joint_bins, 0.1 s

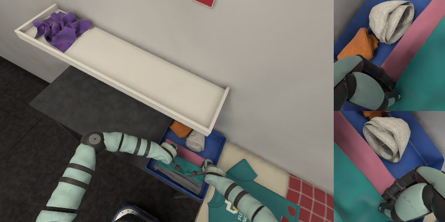R joints 104 49 -114 96 83 -49 90, 556 -139 838, -20 -2 -98, 98 9 -20, 0, tips 12 35 103, 18 47 105, 4 46 104. L joints 88 38 -86 91 81 -77 96, 546 47 838, -20 3 -98, -97 11 20, 0, tips 14 -35 103, 17 -47 105, 4 -47 104. Torso joints 218. Base. Camera 289 59 1776, 45 11 -89, 45 -89 12

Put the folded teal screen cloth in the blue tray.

128 128 128 128 125 129 130 36 128 125 128 128 130 128 128 130 128 128 128 128 128 126 129 128 41 128 131 128 128 126 128 128 126 128 128 128 128 128
